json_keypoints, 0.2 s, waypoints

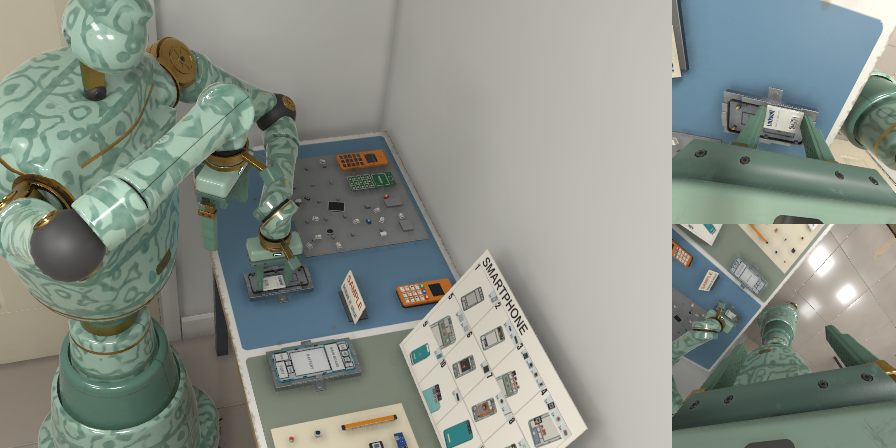R 348 -138 510, 0 0 -100, 0 -100 0, 110. L 322 160 49, 0 0 -100, -82 -57 0, 49. Base. Camera 761 -1053 1465, -18 70 -69, 95 31 7
{"right": {"points": [348.2, -137.7, 629.7, 347.5, -73.0, 509.5, 347.7, -203.0, 509.9]}, "left": {"points": [322.0, 160.1, 169.0, 293.8, 140.5, 48.9, 350.4, 179.5, 49.0]}, "base": [0.0, 0.0, 0.000]}

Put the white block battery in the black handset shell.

{"right": {"points": [347.5, -137.7, 630.1, 347.4, -72.6, 510.1, 347.4, -202.6, 510.0]}, "left": {"points": [323.1, 159.2, 167.6, 299.4, 142.7, 47.6, 346.5, 175.6, 47.5]}, "base": [0.1, 0.3, 0.000]}
